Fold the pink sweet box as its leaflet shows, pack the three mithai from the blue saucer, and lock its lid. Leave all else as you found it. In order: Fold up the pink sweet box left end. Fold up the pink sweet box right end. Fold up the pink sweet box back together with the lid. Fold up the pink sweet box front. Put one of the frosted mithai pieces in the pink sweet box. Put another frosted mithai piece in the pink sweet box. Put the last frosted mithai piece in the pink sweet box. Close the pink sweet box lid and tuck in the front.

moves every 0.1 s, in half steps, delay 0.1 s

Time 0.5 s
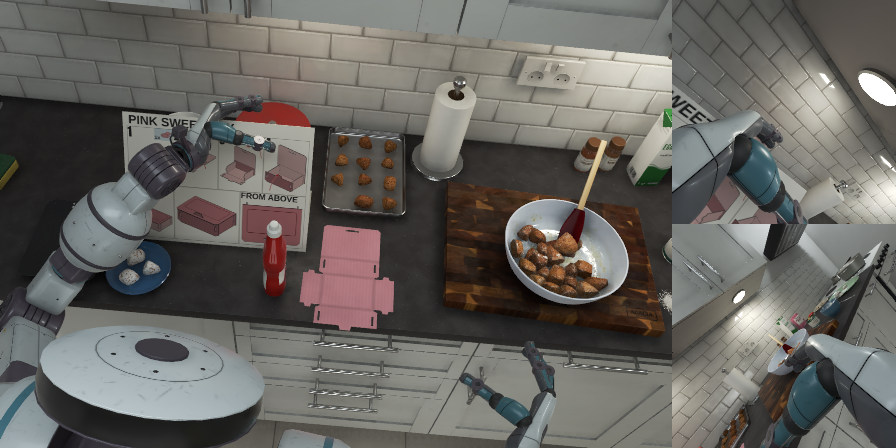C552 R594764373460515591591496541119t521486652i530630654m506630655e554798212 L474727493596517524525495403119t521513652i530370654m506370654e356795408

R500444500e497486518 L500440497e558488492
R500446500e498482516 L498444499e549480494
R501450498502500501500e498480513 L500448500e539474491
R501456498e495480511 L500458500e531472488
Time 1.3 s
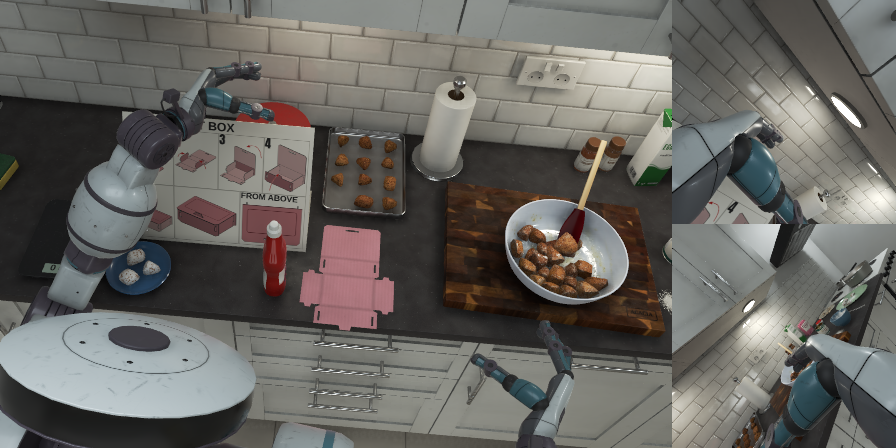C552 R594743373460513591591495541119t521486652i530630654m506630655e552791219 L474705493596517524525496403119t521513652i530370654m506370654e374786404

R500472500498500499500e489480512 L500478503e534476470
R500486500497500500500e486486509 L502494504e534488468
R500502500497500500500e491496506 L500508503497498500500e528504478
L500512503e516510492
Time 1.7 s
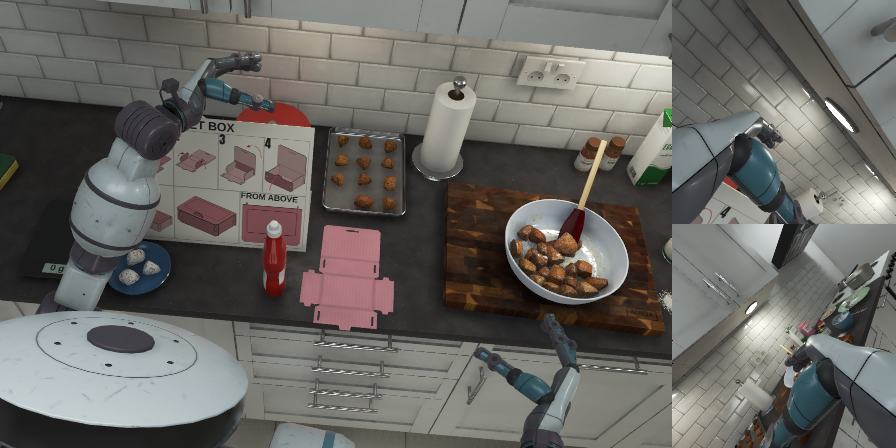C552 R594738373460514591591496541119t521486652i530630654m506630655e549787221 L474701493596517524525496403119t521514652i530370654m506370654e381781398

Le506504502
hold
hold
hold
Li498500500m500515500
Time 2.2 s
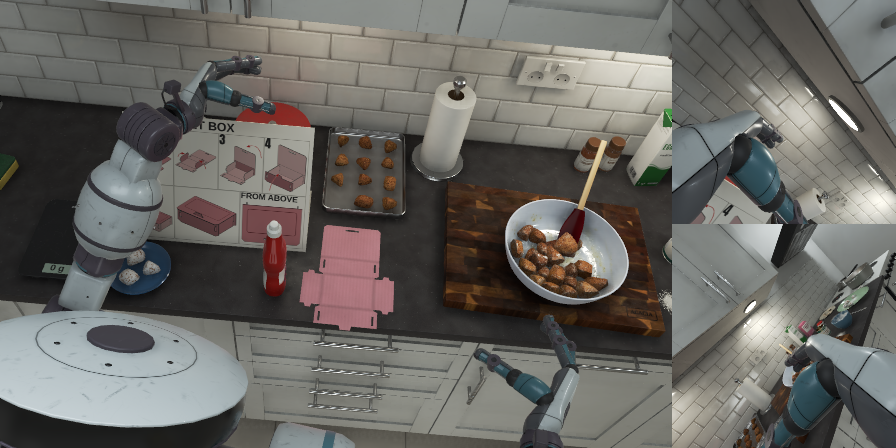C552 R594739373460515591591496541119t521486652i530630654m506630655e549787221 L474702493595517524525495403119t521514652i530370654m506370654e383782397

Li495500500m500548488
Li493500499m502568459
Li494500499m503553443
Lm503523456
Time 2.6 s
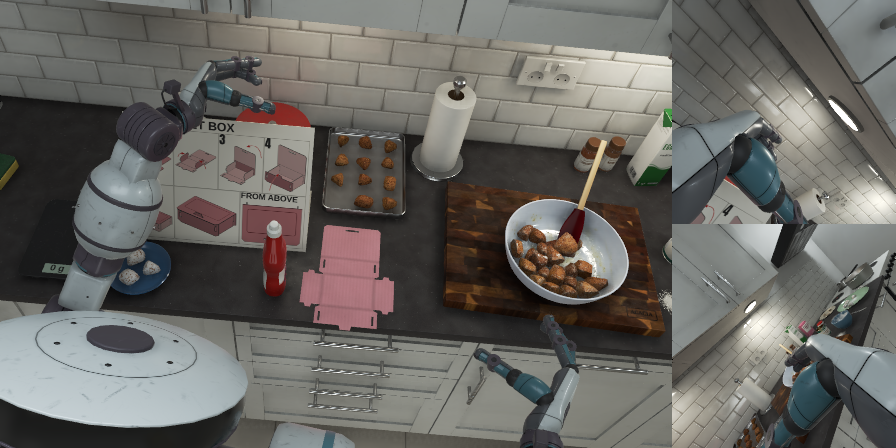C552 R594739373460515591591496541119t521486652i530630654m506630655e549787221 L474702493595517524525495403104t521514652i526371653m506408647e383782397

Lm501505480
Lm500501494
hold
hold
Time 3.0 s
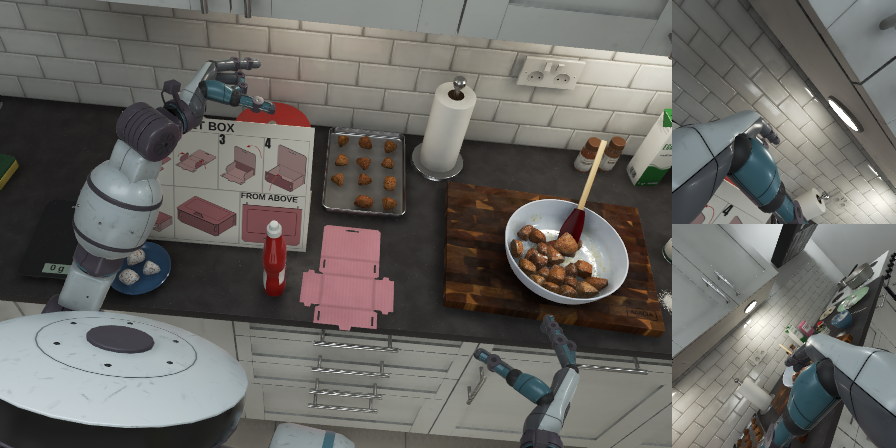C552 R594739373460515591591496541119t521486652i530630654m506630655e549787221 L474702493595517524525495403085t521514652i522371653m509446593e383782397

hold
Ri499500500m500495500
Ri497500500m500471496
Ri494500499m501438475 L500500500
Ri493500499m502439452
Rm502463450
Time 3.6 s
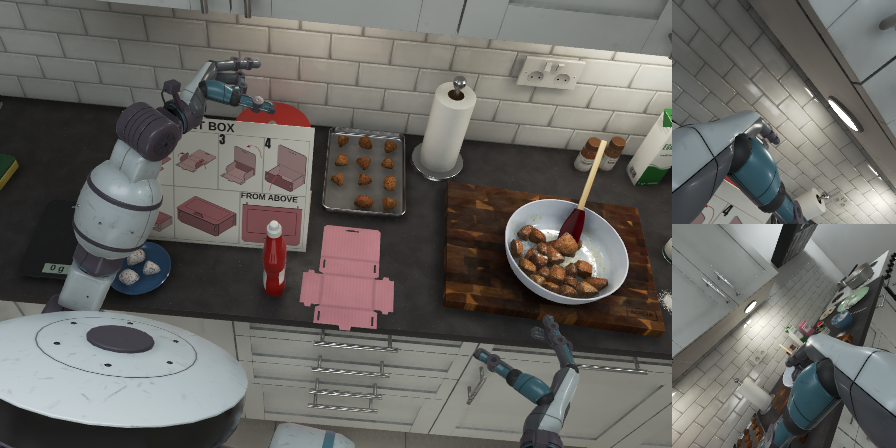C552 R594739373460515591591496541104t521486652i526629653m506593647e549787221 L474702493595517524525495403085t521514652i522371653m508446593e383782397

Rm502487471
Rm501496490
Rm500498493
hold
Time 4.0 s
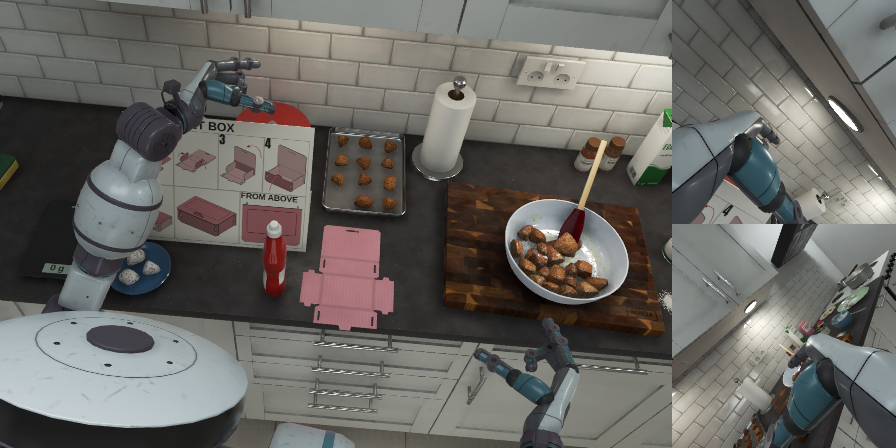C552 R594739373460515591591496541086t521486652i522629653m508555598e549787221 L474702493595517524525495403085t521514652i522371653m508446593e383782397

hold
hold
hold
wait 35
R494504508499494494500t500501500i500492502 L508508493502504504500t500499500i500508502
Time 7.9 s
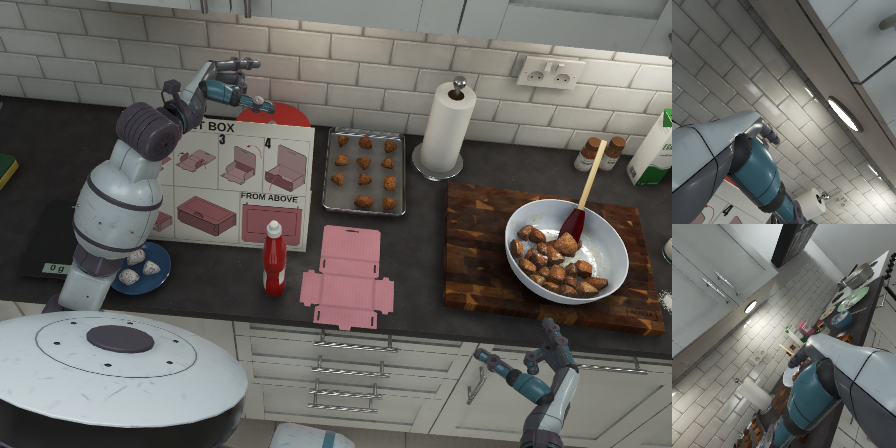C552 R594739373460515591591496541085t521486652i522629653m508554593e549787221 L474702493595517524525495403085t521514652i522371653m508446593e383782397

R487510518497488488500t500505501i500488502 L513516485505506511500t500495501i500512502
R480514527497482480500t500508501i500487501 L522524477505508516500t500493501i500513501
R475516534498476476500t500509501i500489500 L528530471506510519500t500491501i500511500
R474520536496474475500t500510500i500490500 L530532470505512521500t500490500i500510500
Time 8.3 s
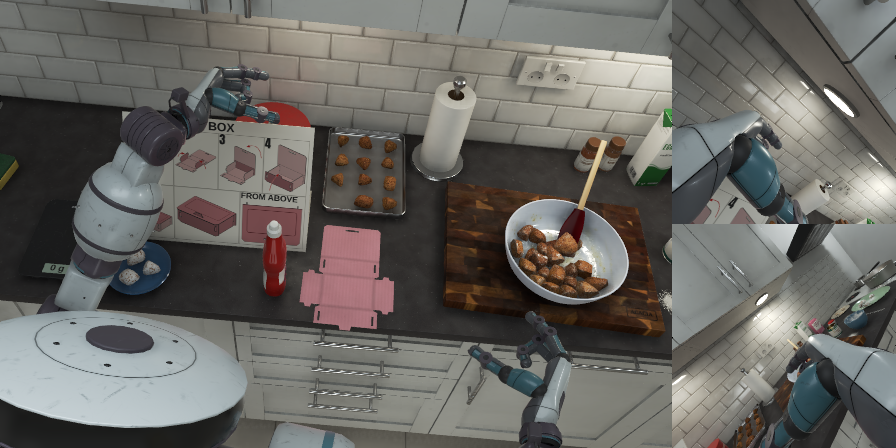C552 R590741377453521586585487550071t522493653i522615654m508554593e555782220 L478706489595525520521500402071t522507653i522385654m508446593e381782397

R472520534496474475500t500510500i500490499 L530532470506512522500t500489500i500510499
R471518536496474475500t500510500i500490493 L530532470507512520500t500490500i500510493
R470518538496474475500t500510500i501490488 L530534470507512520500t499490500i501510488
R471518536496474475500t500509497i502491484 L530534470505512521500t500491497i503509484
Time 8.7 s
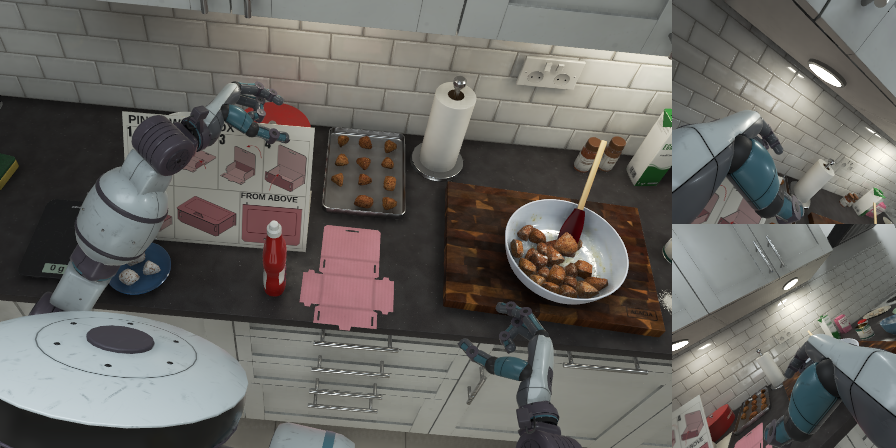C552 R584746385442534574570473566051t522506653i522600650m508554593e570771220 L484714482591539514512507401051t522494653i522400650m508446593e378781397

R471518536496474475500t501510491i503492488 L531532471505512521500t501490491i503508488
R471516536497476473500t502511484i501496494 L531532471506514522500t502489484i501503494
R471518536497476473500t502510483i501497498 L531532468506514522500t502491483i500503498
R470518538496474475500t500504491 L531532468506512522500t501496491
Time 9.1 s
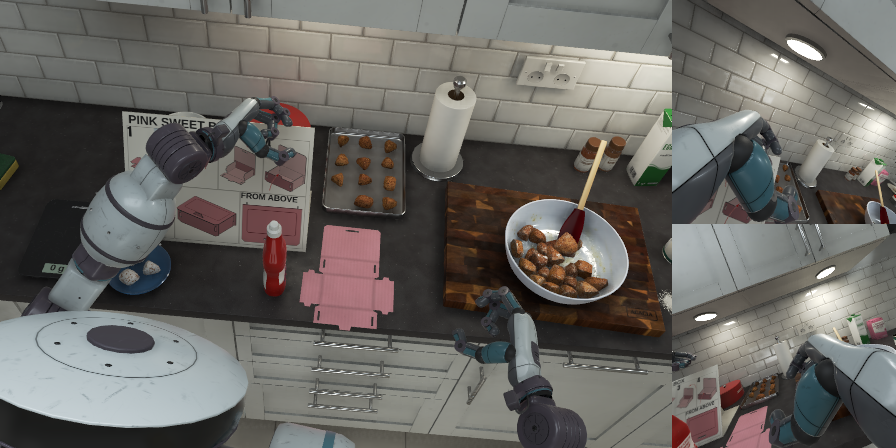C552 R577750392437547562550463578032t524521640i525591635m508554593e582767229 L491722476585553508501513401031t523479640i525409635m508446593e376779398

R470516538496474475500t500504496i500499500 L530532470507512520500t500496496
R470518538496474475500t500499502i500499500 L530532470506512519500t500500502i500501500
R468518536496474475500t500503501i500495499m500500498e555464553 L531534468505512521500t500496501i501505499m500500498
R468516536496476475500t500501499i499500500m501500500 L531534468506512522500t500499499i500499500m500499500
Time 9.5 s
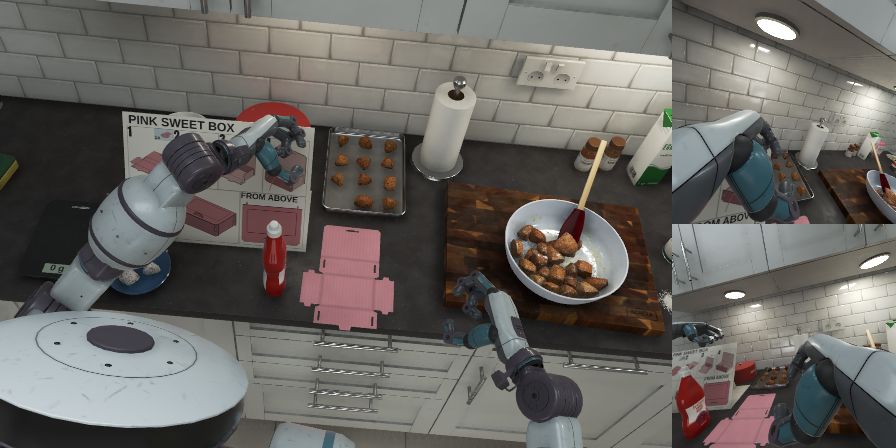C552 R570755400437561548526458587027t524524635i525589635m508554593e592763240 L497729468576565504491517402027t524476635i525411635m508446593e376777400

R470518535494476474500i500499500 L528532468506512522500i500501500m500499500
R470518535497474473500t500501498i499503500m500500501 L523532465505512521500t500496497i500503499m500500497
R468516536497474473500i500502500 L520532463506512519500t501499499i500499500m500501501
R468518536496476475500 L517534460507512520500e496486509
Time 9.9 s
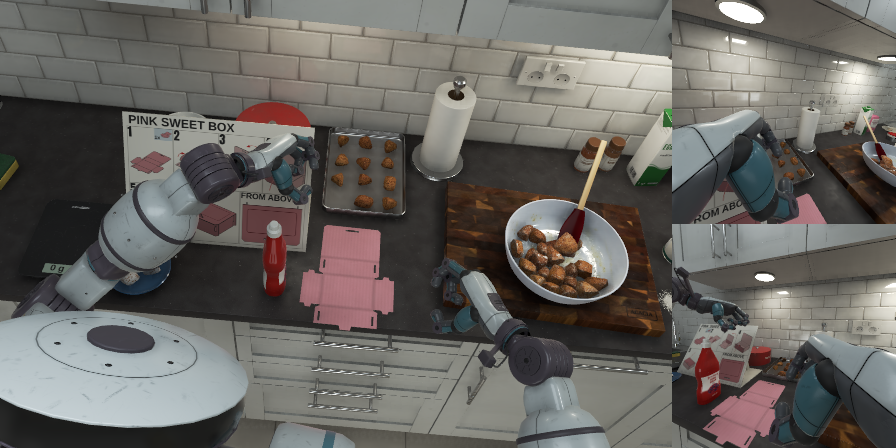C552 R563760407442574535500457590025t524526633i525589635m509554593e604754253 L503737461565576501479519404022t524472633i525414634m508445591e377774403

R468516536496476475500 L515532459507512520500t500502501m500500502
R472516532497478478500e540438567 L512530464506510519500
R477514528497480480500e529458556 L512526467503510517500
R478514526497482480500e509502559 L511524468504510515500
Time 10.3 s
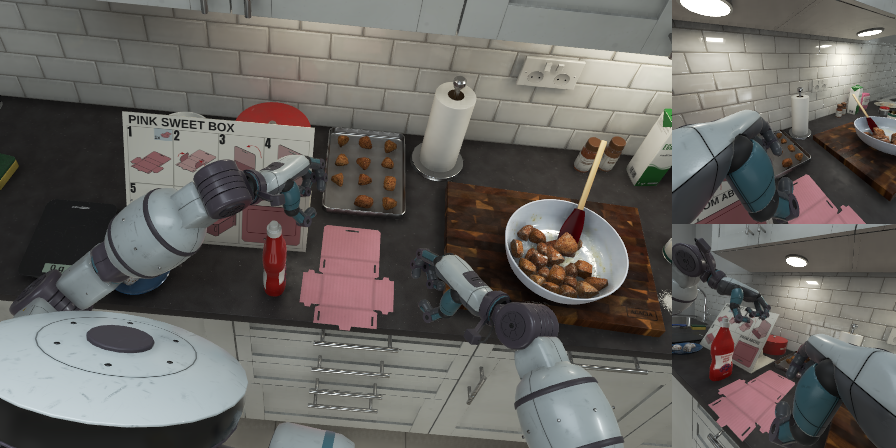C552 R556764414451584523476462589025t524527633i525590635m508554593e614741268 L505745453553585501469520407024t524473634i525411635m508446593e376772404

R474514528498480479500e494540565 L512528464504510518500
R470516530498478479500e486552574 L512530464504510518500
R470516535498478476500e487544582 L513530462506510519500
R467518535496476475500e488532588 L514532461506512519500
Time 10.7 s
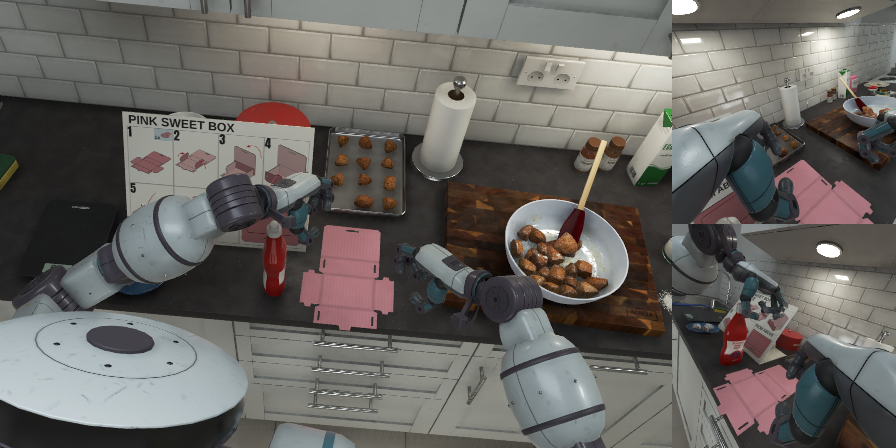C552 R551767420462591514457469585025t524527633i525590635m508554593e613746282 L508751445542591500460519410025t524473634i525411635m508446593e378771406

R466520537496476475500 L513536458505512521500
R467516538497476473500 L513530458506512522500
R465520534497474473500 L515536456506512522500
R465520534497474473500 L515534456507512520500
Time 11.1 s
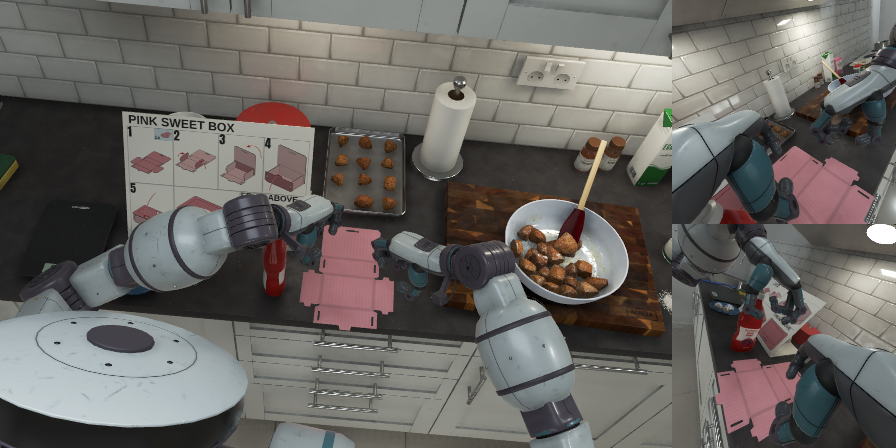C552 R544772428479598506437482575025t524527633i525590635m508554593e610753301 L510759436527596502449516415025t524473634i525411635m508446593e381769408

R464528536496476475500 L515534456505512521500
R468538534496476475500 L513534458505510521500
R478550523497484483500 L513530465504510518500
R489556512499492492500 L511522471505508514500
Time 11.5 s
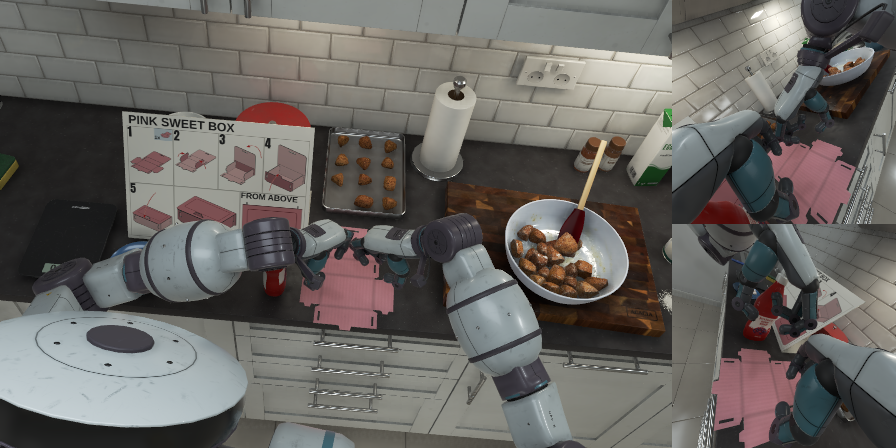C552 R537780435496600501422496562025t524527633i525590635m508554593e604757319 L512767427512599505441511420025t524473634i525411635m508446593e386768409

R496550502 L507516478503506510500
R501534498 L505512484501504508500
R498518499 L503506492
hold
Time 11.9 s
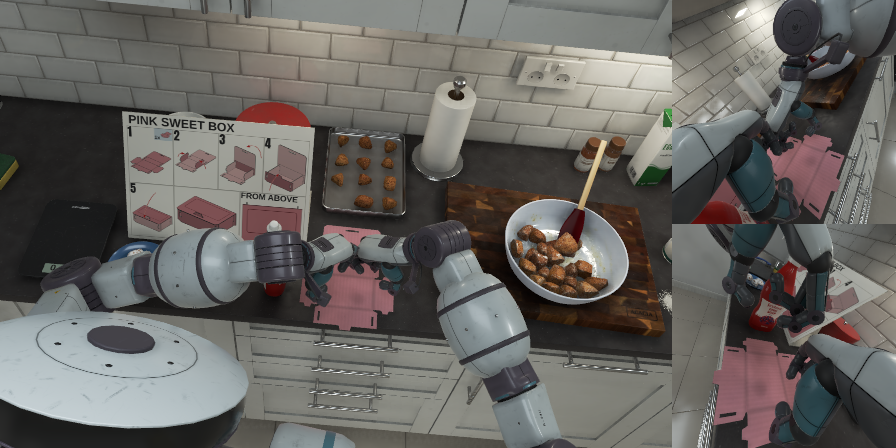C552 R537789435498600501421498561025t524527633i525590635m508554593e602760321 L514770423505600507437509423025t524473634i525411635m508446593e390768410

hold
hold
R502520497
R501542496
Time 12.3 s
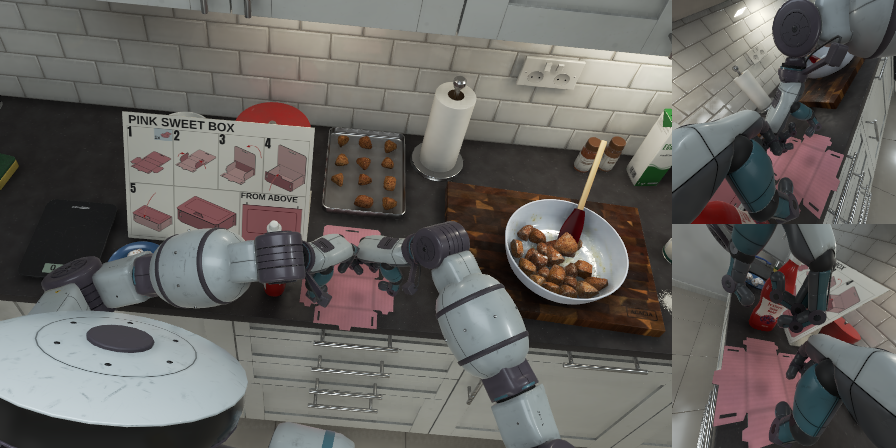C552 R536790436498600501421498561025t524527633i525590635m508554593e602760321 L514770423505600506437508423025t524473634i525411635m508446593e390768410

R501550496
R501544496501498498500
R500534497
R498524499
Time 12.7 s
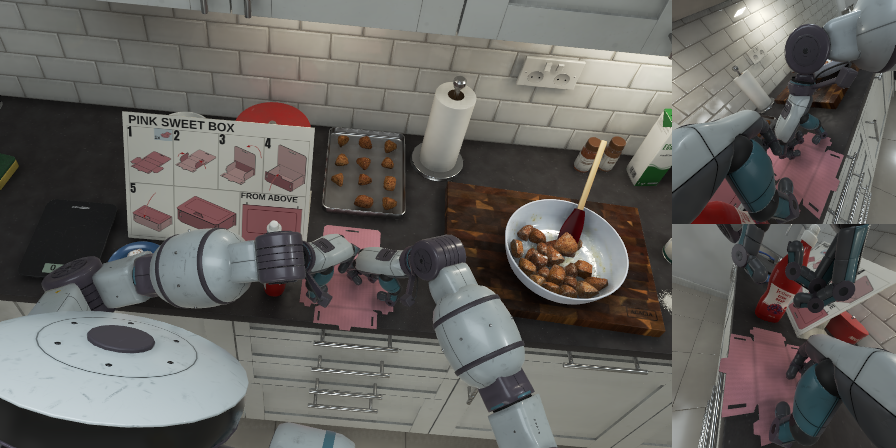C552 R537800435499600501420498560025t524527633i525590635m508554593e601763318 L514770423505600506437508423025t524473634i525411635m508446593e390768410

R500512500
L500500500
hold
Ri500500502
Rt501500501
R503506500
